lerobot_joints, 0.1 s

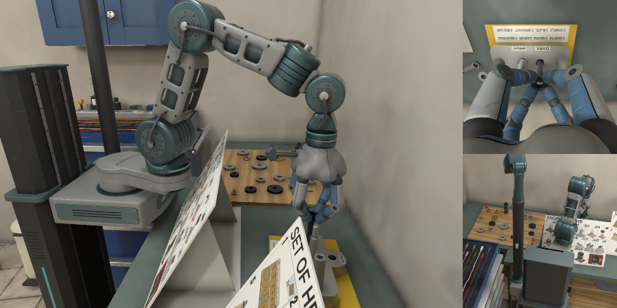R joints 19 -4 15 107 0 59 -61, 568 -155 951, 0 0 -100, 71 70 0, 19, tips 0 -19 156, 19 0 156, 0 19 157, -19 0 157. Torso joints 573. Base. Camera 447 -700 1292, -10 93 -36, 99 11 0
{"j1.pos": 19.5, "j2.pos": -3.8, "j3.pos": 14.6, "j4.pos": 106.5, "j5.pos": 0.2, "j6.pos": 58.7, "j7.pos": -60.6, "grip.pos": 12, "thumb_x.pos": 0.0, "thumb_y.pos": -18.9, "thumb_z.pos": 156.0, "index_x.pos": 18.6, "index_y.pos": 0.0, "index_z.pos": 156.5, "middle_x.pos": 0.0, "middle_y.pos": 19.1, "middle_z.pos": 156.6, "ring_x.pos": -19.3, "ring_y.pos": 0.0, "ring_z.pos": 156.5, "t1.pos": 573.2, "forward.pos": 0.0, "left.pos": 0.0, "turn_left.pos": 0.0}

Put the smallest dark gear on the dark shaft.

{"j1.pos": 19.4, "j2.pos": -3.9, "j3.pos": 15.7, "j4.pos": 107.6, "j5.pos": 0.2, "j6.pos": 56.5, "j7.pos": -60.5, "grip.pos": 3, "thumb_x.pos": 0.0, "thumb_y.pos": -8.8, "thumb_z.pos": 150.9, "index_x.pos": -0.3, "index_y.pos": 0.0, "index_z.pos": 146.5, "middle_x.pos": 0.0, "middle_y.pos": -0.3, "middle_z.pos": 145.7, "ring_x.pos": -0.3, "ring_y.pos": 0.0, "ring_z.pos": 145.6, "t1.pos": 573.2, "forward.pos": 0.0, "left.pos": 0.0, "turn_left.pos": 0.0}
